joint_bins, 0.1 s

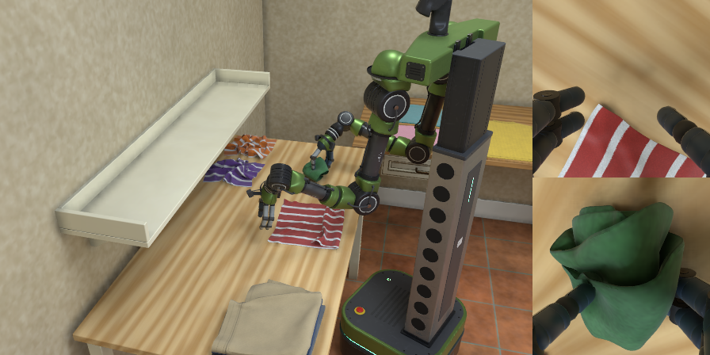R joints -14 1 107 51 -75 121, 489 10 39, 9 33 -94, -25 -91 -34, 42, tips 0 -30 145, 12 29 147, -12 29 146. L joints 57 3 118 43 -106 99, 373 529 86, 14 18 -97, 80 -61 0, 60, tips 0 39 145, 12 -38 146, -12 -38 146. Torso joints 588. Base. Camera -659 1669 1182, 57 -64 -51, -76 -65 -2

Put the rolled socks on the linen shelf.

127 128 129 125 127 130 101 128 127 128 128 129 128 128 129 128 128 128 128 128 128 128 122 128 128 128 128 128 128 128 128 128 128 128 128 128
